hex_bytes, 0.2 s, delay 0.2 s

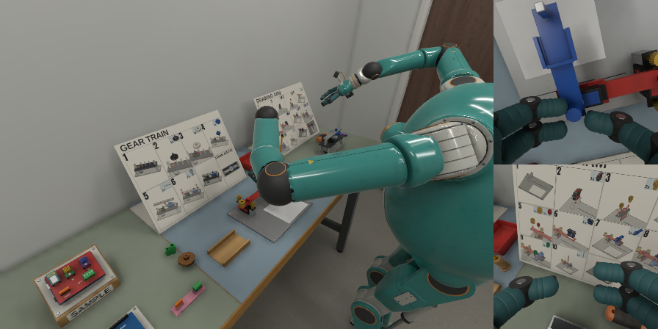R 341 353 1148, -73 63 27, 33 -1 94, 30, tips 0 -24 129, 12 23 131, -12 23 131. L 58 505 737, 0 100 -1, -86 0 -51, 14, tips 0 16 130, 12 -15 131, -12 -15 130. Base. Camera 589, -1 51 86, 100 2 0

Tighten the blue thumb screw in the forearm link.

800800800800800800C348008008008008008008008008008028087FE7FE80250BE2D800800800800800800800800800800800800
